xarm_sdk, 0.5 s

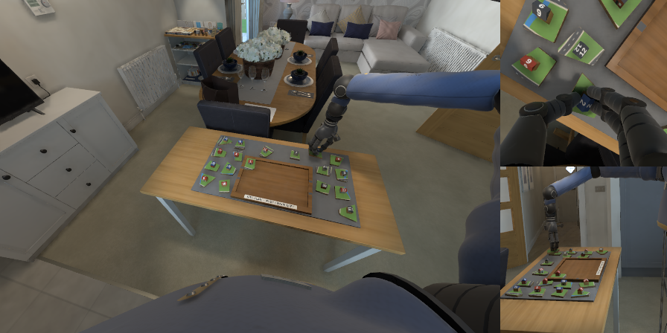R 798 -405 96, 0 0 -100, -28 96 1, 12, tips 0 -17 176, 15 15 176, -15 21 178. Base. Camera 133 -10 768, 64 -1 -77, -2 -100 -1
arm.set_servo_cartesian([798.0, -405.4, 95.8, 179.7, -0.1, -163.7])
arm.set_gripper_position(68)
arm.move_thumb(0.0, -16.7, 175.9)
arm.move_index(15.2, 14.7, 176.4)
arm.move_middle(-15.2, 21.2, 178.0)
base.move(0.0, 0.0, 0.0)

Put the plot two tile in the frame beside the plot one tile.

arm.set_servo_cartesian([780.3, -264.5, 96.0, 179.4, -0.4, -127.3])
arm.set_gripper_position(73)
arm.move_thumb(0.0, -16.8, 175.8)
arm.move_index(15.2, 18.0, 177.1)
arm.move_middle(-15.2, 17.9, 177.0)
